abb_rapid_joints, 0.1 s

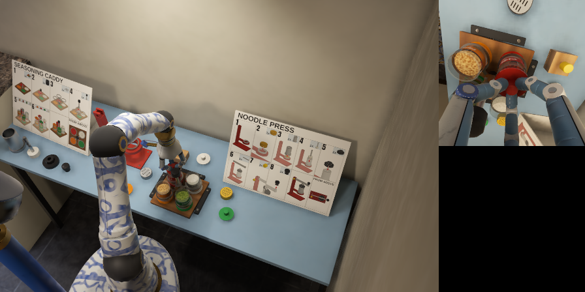R joints -14 32 -21 104 15 46 18, 518 -21 876, 0 0 -100, 84 -54 0, 13, tips 0 -15 146, 13 7 146, -12 7 146. Torso joints 497. Base. Camera -375 -389 2195, 60 12 -79, 14 -99 -5
MoveAbsJ [-13.8,32.0,-21.2,104.3,15.4,46.4,17.6], vmax, fine, tool0;
g_MoveTo 12.8;
Set_thumb [0.0,-14.7,145.7];
Set_index [12.9,6.8,146.1];
Set_middle [-12.3,6.6,146.1];
Set_torso [497.1];
Set_base [0.0,0.0,0.0];

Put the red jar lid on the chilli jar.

MoveAbsJ [-13.6,32.5,-20.9,104.4,15.7,45.7,17.4], vmax, fine, tool0;
g_MoveTo 0.4;
Set_thumb [0.0,-8.2,143.1];
Set_index [4.1,1.9,141.8];
Set_middle [-3.6,1.6,141.7];
Set_base [0.1,0.1,0.0];
